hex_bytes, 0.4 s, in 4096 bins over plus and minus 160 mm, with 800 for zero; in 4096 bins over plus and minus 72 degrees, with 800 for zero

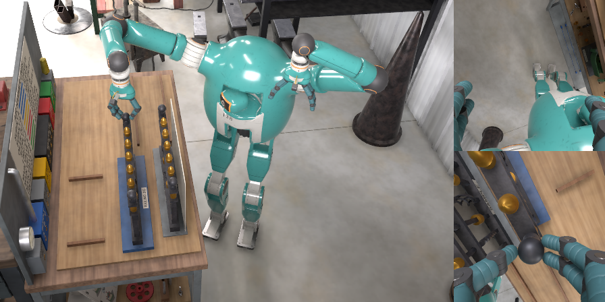R -294 1295 1353, 2 100 -4, -97 3 24, 27, tips 0 -22 144, 12 22 146, -12 23 146. L 294 1170 1332, 0 100 0, -96 0 28, 126, tips 0 75 145, 12 -74 147, -12 -74 147. Base. Camera 2446, 4 73 68, 100 -6 0

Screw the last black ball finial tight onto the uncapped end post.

7EC8068038327D72D1C7680080080080080F80180080D7FC800800800800800800000800800800800800800800800800800800800
